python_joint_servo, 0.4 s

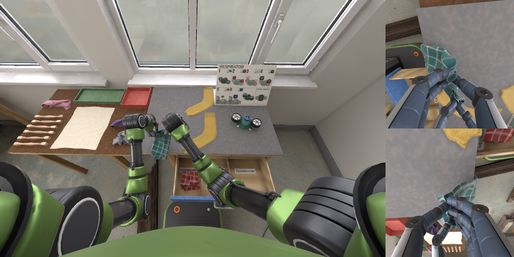R joints -40 18 95 -17 -71 -132, 532 153 893, 5 30 -95, -100 4 -4, 0, tips 0 -8 144, 12 3 146, -12 3 147. L joints 6 2 115 16 -78 168, 528 223 883, 1 -10 -99, 98 -19 3, 0, tips 0 9 146, 12 -3 146, -12 -3 147. Torso joints 609. Base. Head 0 57. Camera 103 1 1601, 54 0 -84, 0 -100 0
right.servo_j([-0.698, 0.311, 1.661, -0.302, -1.239, -2.310])
right.gripper.move(0.000)
right.move_thumb(0.000, -0.008, 0.144)
right.move_index(0.012, 0.003, 0.146)
right.move_middle(-0.012, 0.003, 0.147)
left.servo_j([0.100, 0.044, 2.012, 0.272, -1.365, 2.925])
left.gripper.move(0.000)
left.move_thumb(0.000, 0.009, 0.146)
left.move_index(0.012, -0.003, 0.146)
left.move_middle(-0.012, -0.003, 0.147)
torso.move(0.609)
base.move(0.000, 0.000, 0.000)
head.move(0.002, 0.999)

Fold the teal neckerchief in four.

right.servo_j([-0.753, 0.281, 1.794, -0.344, -1.353, -2.303])
right.move_thumb(0.000, 0.003, 0.139)
right.move_index(0.012, -0.004, 0.142)
right.move_middle(-0.012, -0.006, 0.142)
left.servo_j([0.125, -0.005, 2.155, 0.299, -1.460, 2.942])
left.move_thumb(0.000, -0.020, 0.129)
left.move_index(0.012, 0.017, 0.135)
left.move_middle(-0.012, 0.018, 0.135)
